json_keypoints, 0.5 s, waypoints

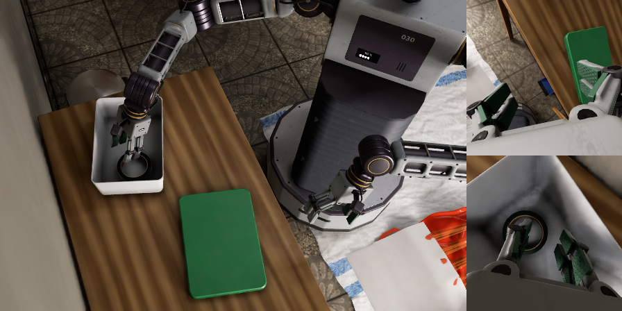R 620 -609 79, 32 -17 -93, -46 -89 0, 54. L 622 -6 153, 40 -18 -90, 48 -80 37, 112. Camera 1203 -102 1362, -47 -14 -87, -38 92 5
{"right": {"points": [581.4, -588.7, 190.4, 636.8, -576.4, 78.4, 602.4, -642.0, 78.7]}, "left": {"points": [574.0, 14.9, 261.6, 653.4, -58.8, 177.8, 589.8, 46.1, 129.1]}}

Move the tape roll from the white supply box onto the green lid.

{"right": {"points": [581.9, -588.7, 147.2, 637.1, -576.8, 35.1, 602.3, -642.2, 35.4]}, "left": {"points": [574.0, 14.8, 261.5, 653.4, -58.9, 177.8, 589.8, 46.1, 129.1]}}
